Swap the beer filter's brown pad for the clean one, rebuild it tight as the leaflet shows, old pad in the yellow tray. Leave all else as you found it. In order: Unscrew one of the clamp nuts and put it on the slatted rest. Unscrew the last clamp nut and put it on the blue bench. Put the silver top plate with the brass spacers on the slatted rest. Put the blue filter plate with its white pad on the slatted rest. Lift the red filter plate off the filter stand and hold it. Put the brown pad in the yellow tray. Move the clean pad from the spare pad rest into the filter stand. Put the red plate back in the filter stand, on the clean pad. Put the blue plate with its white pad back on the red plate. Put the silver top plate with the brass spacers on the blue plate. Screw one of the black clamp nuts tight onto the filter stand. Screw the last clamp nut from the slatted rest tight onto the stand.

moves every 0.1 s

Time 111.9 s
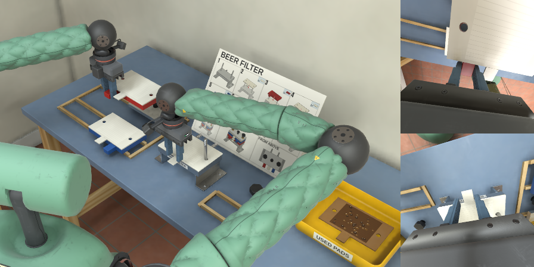C539 R477761544499600499428500569034e580697472 L424739593499600500572500431025e305697554

R526462490500499500518 L503497496
R539467486500498500500 L508498491
R547471484500497500500e523501462 L517498484500500499500
R547474484500497500500e521501462 L527498475
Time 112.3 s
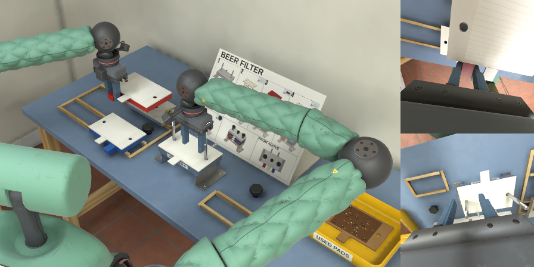C539 R494748539499600500425499567052e588694457 L429738589500600500572500431025e307696555

R541479486e517504469 L533497469
R531487489500499499500e512505478 L536497465
R522497492e508506486 L535497465
R519501493500499499500 L536499464
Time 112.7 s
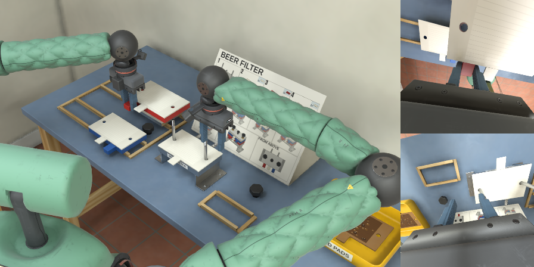C539 R505744535499600500424500565052e594695445 L442738576500600500572500431025e317693558

R523509491500499500500 L537498464
R531522488500498500500 L537498464e537493508
R538532486500498500500 L536498465e536493507
R540534485500498499500 L534498467500500498500e535496506
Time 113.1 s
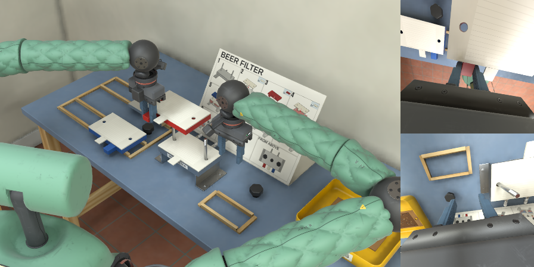C539 R521754530499600500423499563052e600702434 L460738559500600500572500431025e332689561

R540535486500498499500 L528503472e530502506
R539535487500497499500 L518511480e523505505
R533529489 L508513490e514509505
R523520491500499500500 L502508496e507509504
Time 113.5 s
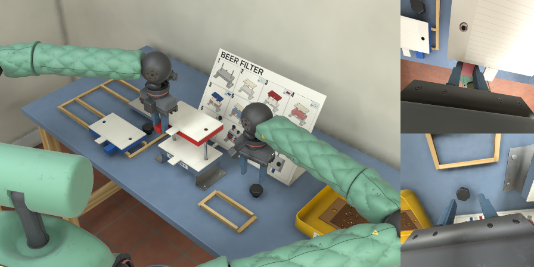C539 R536769525500600500421500561052e605711420 L467743552500600500572499431025e341689562

R513511494 L499502499
hold
hold
hold
hold
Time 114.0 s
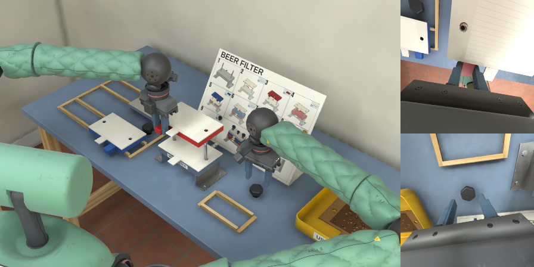C539 R539771524500600500420500561052e606713417 L467743552501600499572499431025e341690563

hold
R497498500 L497499500
hold
R497497500
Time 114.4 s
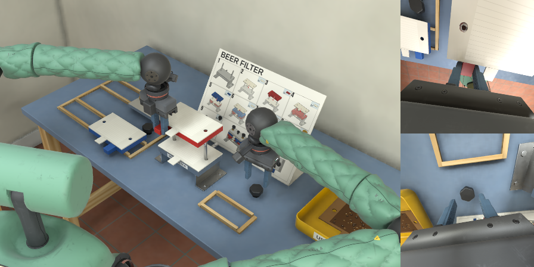C539 R538771524500600500420500561052e606713417 L467744552501600499572499431025e340690563

hold
R499498500
hold
L499499499
L498501499500500500500
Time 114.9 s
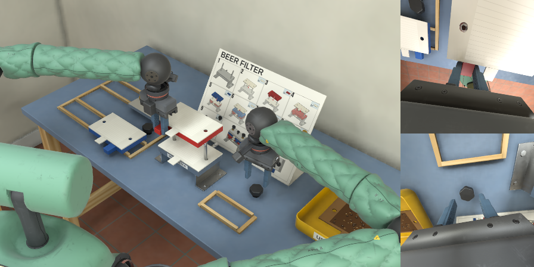C539 R538770524500600500420500561052e606713417 L467744552501600499572499431025e340690563

L498504500
L499506500
L499507499
L499506499
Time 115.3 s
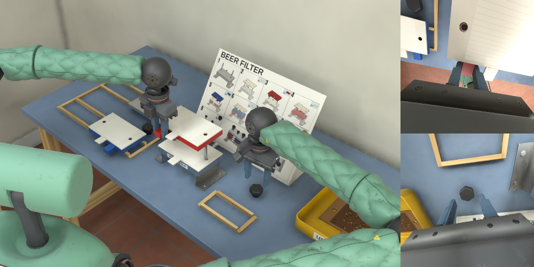C539 R538770524500600500420500561052e606713417 L467747552500600499572499431025e341692563

L499503499
hold
hold
L499499500
L499504500
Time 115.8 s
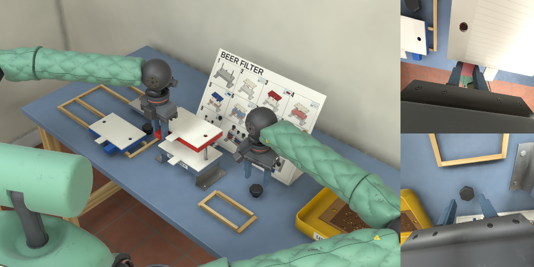C539 R538770524500600500420500561052e606713417 L467748552500600499572500431025e341692563

L499511500
L499520499e505513504
L499527499e505514504
L499528499
